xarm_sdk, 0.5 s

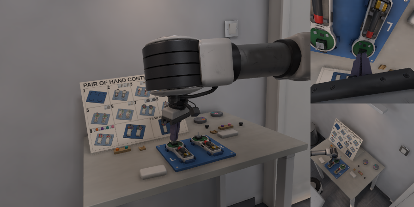R 632 228 53, 17 11 -98, -51 86 0, 3. Base. Camera -54 492 361, 93 -28 -23, -31 -95 -9
arm.set_servo_cartesian([631.8, 228.3, 52.5, 179.8, 11.7, -149.4])
arm.set_gripper_position(20)
base.move(0.0, 0.0, 0.0)

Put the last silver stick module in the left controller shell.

arm.set_servo_cartesian([631.5, 228.0, 48.8, 179.8, 12.1, -149.4])
arm.set_gripper_position(136)
base.move(-0.1, -0.1, 0.0)
